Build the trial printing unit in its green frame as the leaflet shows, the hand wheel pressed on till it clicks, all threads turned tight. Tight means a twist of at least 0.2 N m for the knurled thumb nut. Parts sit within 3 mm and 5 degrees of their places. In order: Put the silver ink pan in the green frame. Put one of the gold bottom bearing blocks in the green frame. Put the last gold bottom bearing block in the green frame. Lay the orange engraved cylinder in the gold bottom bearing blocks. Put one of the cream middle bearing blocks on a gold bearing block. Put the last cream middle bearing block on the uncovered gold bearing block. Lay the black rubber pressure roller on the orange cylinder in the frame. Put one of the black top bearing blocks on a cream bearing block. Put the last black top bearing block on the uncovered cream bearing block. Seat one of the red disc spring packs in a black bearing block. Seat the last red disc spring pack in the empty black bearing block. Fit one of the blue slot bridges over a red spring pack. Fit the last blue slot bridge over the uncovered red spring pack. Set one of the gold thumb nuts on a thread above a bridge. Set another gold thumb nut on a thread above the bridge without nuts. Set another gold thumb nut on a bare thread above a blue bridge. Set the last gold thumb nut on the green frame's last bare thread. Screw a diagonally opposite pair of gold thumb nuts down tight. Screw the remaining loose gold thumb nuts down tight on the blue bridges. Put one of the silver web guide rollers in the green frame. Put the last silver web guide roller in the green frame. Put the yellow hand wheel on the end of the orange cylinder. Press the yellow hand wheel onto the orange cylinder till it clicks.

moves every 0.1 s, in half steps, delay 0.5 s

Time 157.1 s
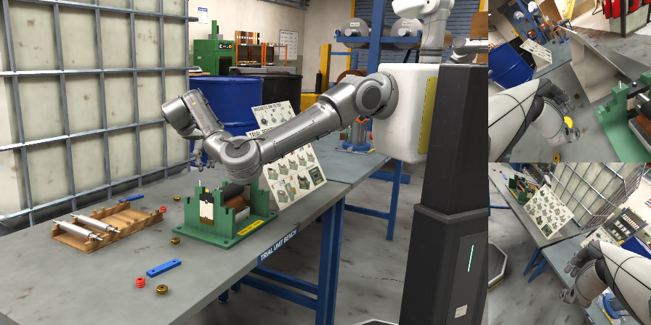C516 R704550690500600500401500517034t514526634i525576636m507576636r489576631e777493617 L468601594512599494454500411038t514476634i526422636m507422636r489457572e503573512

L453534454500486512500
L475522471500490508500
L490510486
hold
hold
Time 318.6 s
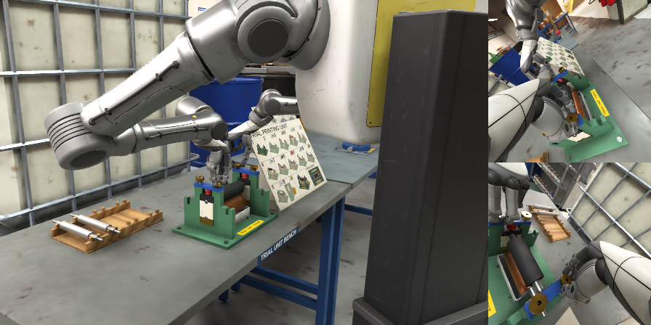C516 R499593581502600500402502518016t516534634i527568636m507566634r489545562e609542556 L486593530498600500449499414017t516467634i526434635m506434635r489455561e427538434

Rt502525491i498491497 Lt501475491i498512496
R500496498502502500500t503526491m499493497 L504496498500502500500t501474490m500512495
Rt502526491i498490497 Lt501474490m500511495
Rt502525491 Lt501474490
R502498498500500500500t502525491m500493497 Lt500475491
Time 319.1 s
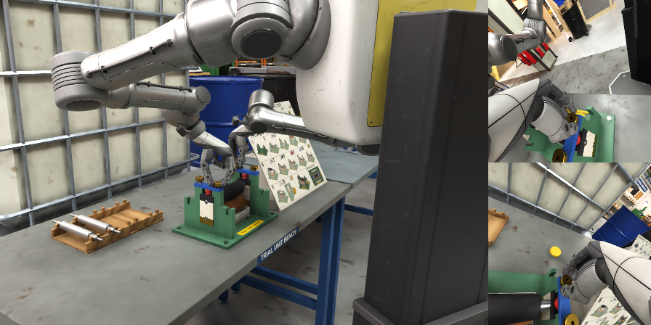C516 R499593581499600499454501589017t516533634i526567635m507566634r489547560e597559540 L486593530500600501401500487017t516466634i526434635m506434635r489453560e423518454

Rt502525491 Lt500475491
Rt502525491 Lt500475490
Rt502524491 Lt500475490
R502498498t502524491 Lt500475490
Rt502524491 L504496500t500475490
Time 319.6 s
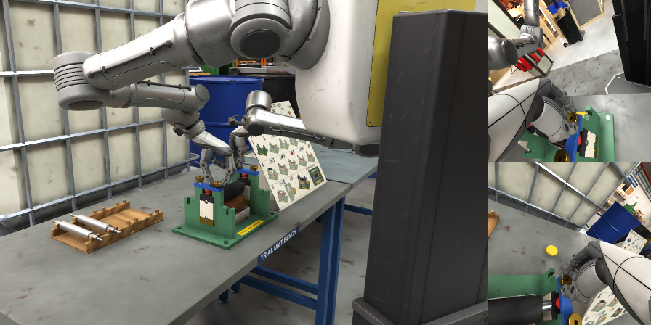C516 R500593581500600500458500591017t516533634i526567635m506566634r489547560e596559539 L486593530500600500400500491017t516466634i526434635m506434635r489453560e424518455

Rt502524492 Lt500475491
Rt502524492i498488496 Lt500475491
Rt502524492 Lt500475491
Rt501513496i499493498m500496498 Lt500486496i498507498m500506498
Rt500501500i500499500m500499500 Lt500499500i500501500m500501500
Rt500499500i500501500m500501500 Lt500501500i500499500m500499500
hold
Rt500500499i500501500m500501500 Li500499500m500499500
Rt500500499i500501500m500501500 Lt500500499i500499500m500499500
Rt500498500i500503500m500503500 Lt500502500i500497500m500497500
Rt500497500m500503500
Rt500498500 Lt500501500
Rr500498504 Li500498500m500499500r500502504
R502496500500478500500r500499505 L502498498500478502500m500499500r500501505
R500494500500436500500r500499507 L502498498500436502500i499499500r500501506
R500492502500400500500m500501501r500499506 L504496496500400500500m501499500r500501506e497556412
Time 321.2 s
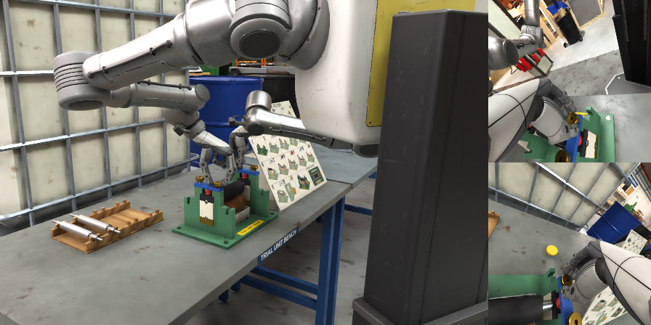C516 R499593581500600500458500591022t515531634i526571636m506569635r489547560e596559539 L486593530501600500400501491022t515470634i526431635m506431635r489453560e424518455

R502492500500382500500r500499505 L506494496502384500500t500500501r500501505e522614391
R504494500500378502500r500499504 L504496496502380500500r500502504e549642400
R504494502498382502500 L502498498504380500500r500501503
R504494504496388502500 L502500500504384500500
R504494504496390502500 L502500500504386502500
